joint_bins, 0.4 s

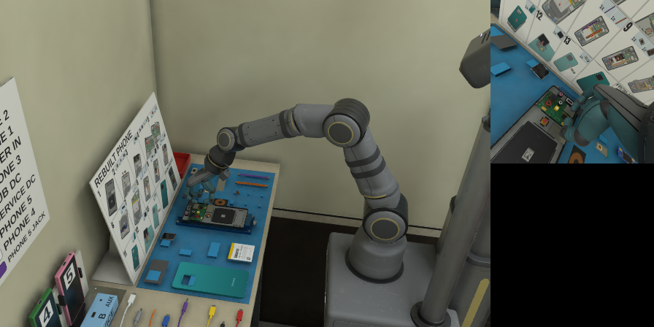R joints 5 21 -12 100 30 35 -32, 533 -73 41, -14 13 -98, 99 -2 -14, 7, tips 14 26 90, 15 53 91, 5 37 62. Torso joints 420. Base. Camera 265 979 928, 12 -81 -57, -99 -16 3

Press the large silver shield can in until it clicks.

131 130 130 127 131 129 124 21 128 128 128 128 128 128 128 128 128 128 128 128 128
